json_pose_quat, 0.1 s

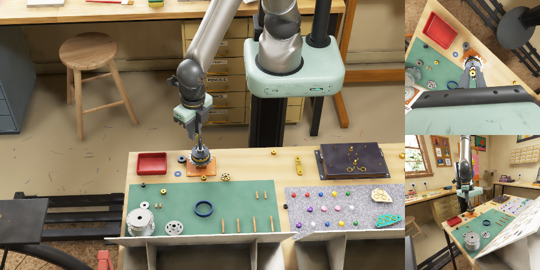R 406 -290 132, -1 0 -100, -71 71 0, 12. Base. Camera 1534 -255 1266, -70 -1 -71, 2 100 -3
{"arm": {"position": [0.406, -0.290, 0.132], "rotation": [0.003, 0.383, -0.924, 0.000], "gripper": 0.012}, "base": [0.000, 0.000, 0.000]}

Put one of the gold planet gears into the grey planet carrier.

{"arm": {"position": [0.406, -0.290, 0.106], "gripper": 0.008}}
